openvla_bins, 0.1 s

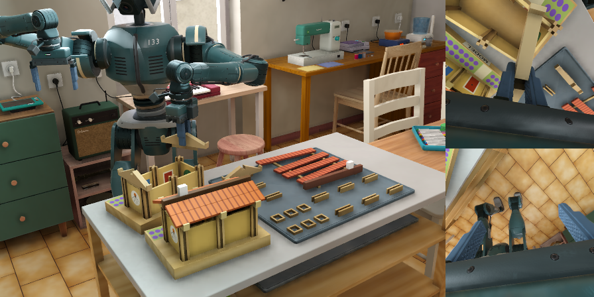R -535 -200 1500, 4 93 38, -100 3 3, 110. L -115 -24 1401, 4 93 38, 44 -36 83, 15. Base. Camera 718, -4 -92 -38

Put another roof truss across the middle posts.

128 128 128 128 128 128 255 118 131 124 129 141 133 1 128 128 128
